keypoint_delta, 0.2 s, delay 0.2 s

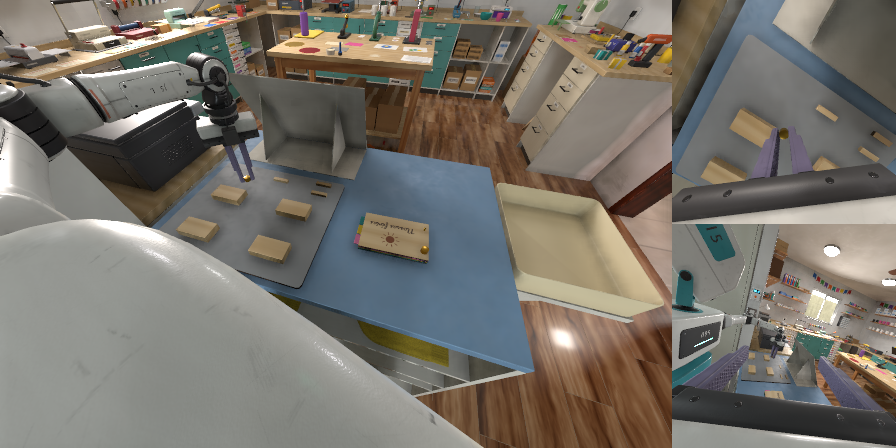R 386 28 92, -82 7 57, 55 -16 82, 128. L -261 407 529, -1 100 0, 91 0 41, 17. Base. Head 34 50. Camera 478, 0 76 65, 100 0 0

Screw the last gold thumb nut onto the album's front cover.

R500500500 L599493468492499502511499499 B500500500 E500500
